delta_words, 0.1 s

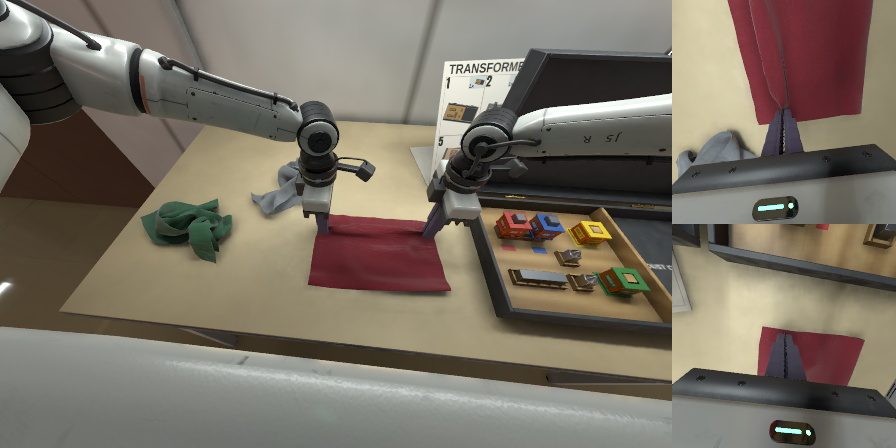R 223 451 298, -1 100 0, -9 0 -100, 2. L -31 450 314, 0 100 1, -9 1 -100, 4. Base. Head 6 54. Camera 1268, 0 81 58, 100 0 0

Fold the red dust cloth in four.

R right 2 away 5 tipaway 0 open 40 L right 1 down 1 away 4 tipaway 0 open 35 B500500500 E500500
